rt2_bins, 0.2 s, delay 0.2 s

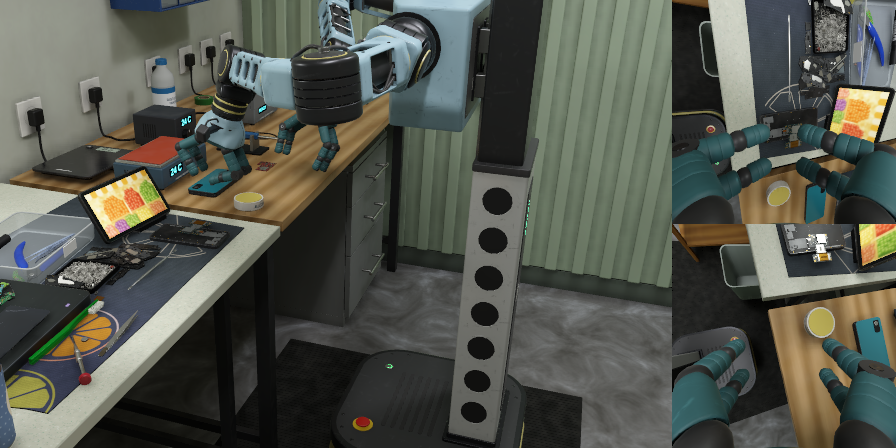R 310 61 866, 26 33 -91, 96 -21 20, 80, tips 19 -48 131, 19 48 131, -19 48 131, -19 -48 131. L 393 331 893, 32 10 -94, 95 -2 32, 23, tips 19 19 110, 19 -20 109, -19 -19 109, -19 19 109. Camera -221 1430 1363, 29 -87 -41, -95 -32 1

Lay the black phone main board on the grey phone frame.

0 128 128 128 128 128 128 72 128 128 128 128 128 128 128 128 128 128 128 128 141 119 108 131 143 129 203 128 128 128 128 128 128 128 128 128 128 128 128
